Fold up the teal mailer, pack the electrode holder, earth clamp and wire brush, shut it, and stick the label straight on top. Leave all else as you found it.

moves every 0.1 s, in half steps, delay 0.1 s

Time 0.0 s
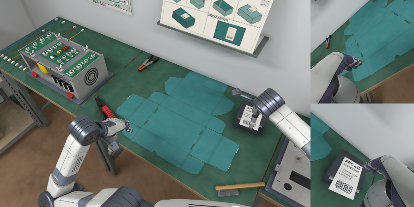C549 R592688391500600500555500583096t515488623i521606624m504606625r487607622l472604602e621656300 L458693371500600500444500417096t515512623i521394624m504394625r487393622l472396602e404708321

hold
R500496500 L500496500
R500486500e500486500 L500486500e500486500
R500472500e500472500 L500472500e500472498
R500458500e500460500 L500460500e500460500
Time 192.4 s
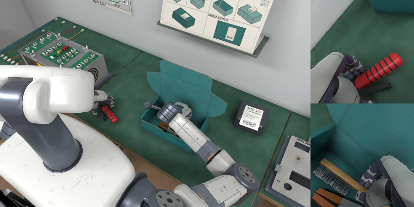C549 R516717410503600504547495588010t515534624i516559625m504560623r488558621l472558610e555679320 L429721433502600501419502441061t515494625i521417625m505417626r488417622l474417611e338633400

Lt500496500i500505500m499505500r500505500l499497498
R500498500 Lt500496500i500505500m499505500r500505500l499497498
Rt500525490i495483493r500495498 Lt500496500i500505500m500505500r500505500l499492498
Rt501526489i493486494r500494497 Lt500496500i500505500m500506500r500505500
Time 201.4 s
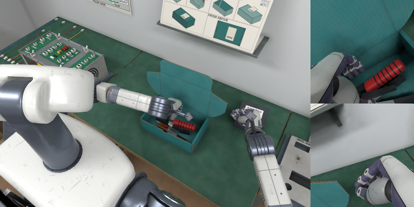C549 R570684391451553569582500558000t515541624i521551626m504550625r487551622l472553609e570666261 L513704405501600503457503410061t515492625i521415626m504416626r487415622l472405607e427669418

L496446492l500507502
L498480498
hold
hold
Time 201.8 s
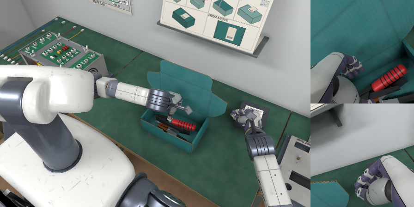C549 R570684391451553569582500558000t515541624i521551626m504549625r487551622l472553609e570666261 L512695404501600502457503410061t515491625i521415626m504416626r487415622l472413609e429665420

L465494524493498486500t500496500i500504500m500505500r500505500l500504500
L432488545489496474500
L412486556487494469500t500496500i500504500m500505500r500505500l500504500
L412488556484494467500t500496500i500505500m500506500r500505500l500503500e342498507
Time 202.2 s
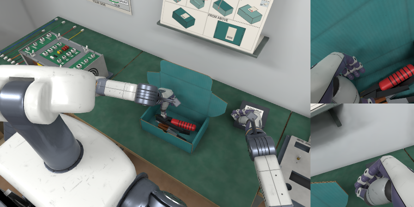C549 R570684391451553570582500558000t515541624i521551626m504549625r487551622l472553609e570666261 L504693410513599497459503409054t515488625i521419626m504420626r487419622l472417610e417666422

L416488556484494467500t500496500i500505500m500506500r500505500l500504500e340486495
Rt501504499 L418486554487494469500t500496500i500505500m500506500r500505500e341478481
L416486554487494469500t500496500i500506500m500506500r500505500l500504500e344466469
L416488554485494469500t500496500i500506500m500506500r500506500l500504500e350454459
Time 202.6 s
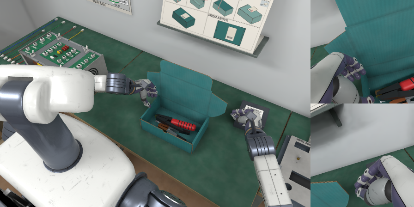C549 R570684391451553570582500558000t515541624i521551626m504549625r487551622l472553609e570666261 L487690421536593488463503407043t515484625i521424626m504426626r487425622l472421610e383664421

L422490554484494467500t500496500i500506500m500506500r500506500e366444452
Rt500503499 L430490555486492467500t500495500i500506500m500506500r500506500l500504500e386436451
L447490557489492468500t500495500i500506500m500506500r500506500l500504500
L467490558489492468500t500495500i500506500m500506500r500506500l500504500
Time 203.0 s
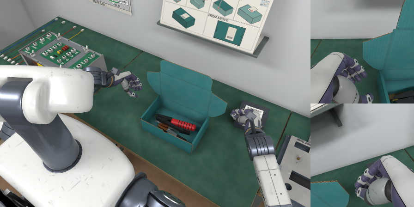C549 R570684391451553569582500558000t515541624i521551626m504549625r487551622l472553609e570666261 L471687432557580482469501405031t515479625i521432626m504434626r487432622l472426610e355653412

Rt501503499 L493492558488490466500t500495500i500507500m500506500r500506500l500505500
L517494559491488468500t500495500i500507500m500506500r500506500l500505500
L535496560493486468500t500495500i500507500m500506500r500506500l500505500
L543496556493486470500t500494500i500507500m500506500r500506500l500506500
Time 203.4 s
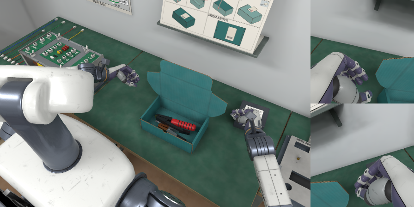C549 R570684391451553569582500557000t515541624i521551626m504549625r487551622l472553609e570666261 L472685445576563481476500403018t515473625i521440626m504441626r487439622l472431610e349649408

L528498535495490482500t500494500i500507500m500506500r500506500l500506500
L511500514t500494499i500507499m500506499r500506500l500506500
Lt500494500i500505499r500505499l500506500
Lt500495500l500506500
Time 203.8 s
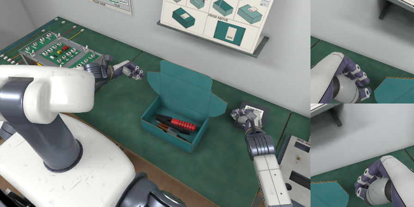C549 R570684391451553569582500558000t515541624i521551626m504549625r487551622l472553609e570666261 L477684451583553484481499402003t515466624i521448626m504448626r487446622l472438610e354656409

Lt500496500l501506500
Lt500495500r500501500l501506500
Lt500494500
L502498498
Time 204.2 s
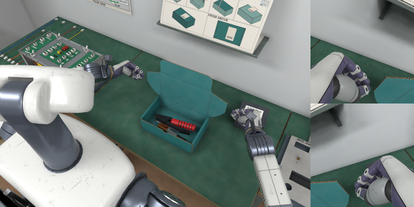C549 R570684391451553569582500558000t515541624i521551626m504549625r487551622l472553609e570666261 L477684451583553484481499402000t515462625i521449625m504450625r487449621l473446610e354657409

Lt500493497i500504498m500502499
Lt501491496i499506498
Lt500496498i500504499m500501500
hold
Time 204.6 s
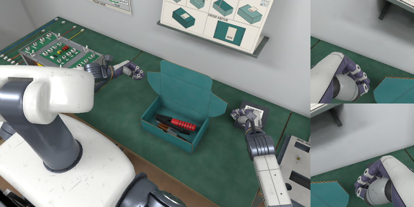C549 R570684391451553569582500558000t515541624i521551626m504549625r487551622l472553609e570666261 L477684451583553484481500402000t515458624i521449626m504451625r487449621l473447610e354657409

R488500507 L510500496500500498500
R471500521 L527500487502502498500
R463500522 L529500479i499503499
R470500503e496508502 L509500478
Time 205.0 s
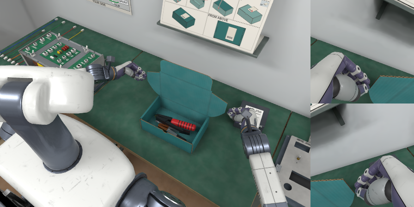C549 R566684394451553569582500558000t515541624i521551626m504549625r487551622l472553609e569669263 L481684449583553484481500402000t515459624i522449626m504451625r487449621l473447610e356659410

R475500485e497496486 L495500472i499504499m500502500r500502500l500501500
R471498479t501506498i499493498m500497499r500496500l500496500 L494500464t501494498i499506498m501503499r500504500l500504500
R465502478498508502500 L496504458500492500500
R461508476498522502500t501506498 L494508452498478500500
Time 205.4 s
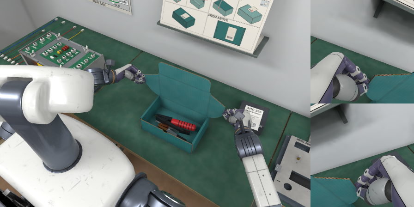C549 R561684391452553570582500557000t514542623i521552626m504549625r487550622l472551609e568670262 L480684444583553485482501402000t514457624i521449626m504451625r487452622l473449610e355660408

R455508474500532500500t502507498i499492497 L496508446498468498500t502493498i500506498
R449506480502534500500t502508497i499492497 L506506446500466498500t502492498i500506498e527568477
R448504492500532500500t502509497 L516504447500468500500
R448502500500528500500t502509496i500493497m501497498 L524502451500472500500t501491497i499506498m500503499
